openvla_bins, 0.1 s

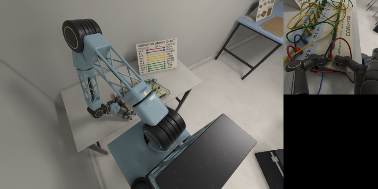R -147 95 1022, 57 -3 82, 64 65 -41, 23, tips 0 -24 158, 30 124 157, 0 21 160, -30 121 160. Base. Head -37 58. Camera 971, 0 -53 -85

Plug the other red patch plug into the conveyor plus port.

128 128 128 128 128 128 38 128 128 128 128 128 128 128 128 128 128 129 128 128 128 128 128 128
